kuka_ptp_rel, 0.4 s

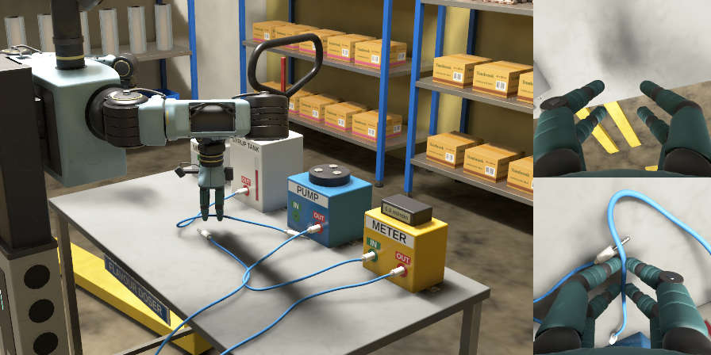R joints 90 33 -111 119 81 -72 34, 354 -74 857, -1 0 -100, 59 81 -1, 2, tips 19 -8 132, 19 10 132, -19 9 132, -19 -9 132. L joints 115 94 -117 135 87 -90 26, 330 335 951, -1 0 -100, -97 25 1, 40, tips 19 28 131, 19 -28 131, -19 -28 131, -19 28 131. Torso joints 696. Base. Camera -508 -1514 1568, 55 76 -34, 81 -58 -1

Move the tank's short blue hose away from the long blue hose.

R: PTP_REL {A1 -3.72, A2 -13.48, A3 2.90, A4 -9.75, A5 -0.22, A6 -1.84, A7 14.15}
R: GRIP(0.0)
